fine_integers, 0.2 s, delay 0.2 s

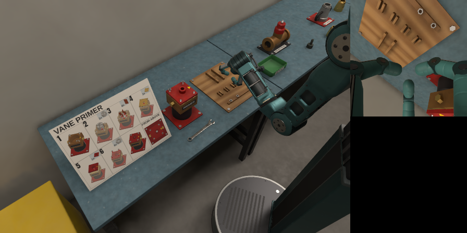R 363 -320 169, 28 -31 -91, 36 91 -20, 24, tips 0 -21 136, 18 10 136, -17 10 136. Base. Camera 288 567 950, 23 -57 -78, -93 -35 -2
36284,-31992,16917,4693,27414,-3809,2383,0,-2055,13596,1753,1012,13620,-1718,992,13597,0,0,0

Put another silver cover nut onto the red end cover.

31835,-35138,9132,6912,29353,-1790,2409,0,-2053,13597,1777,995,13615,-1748,963,13591,12,0,-4
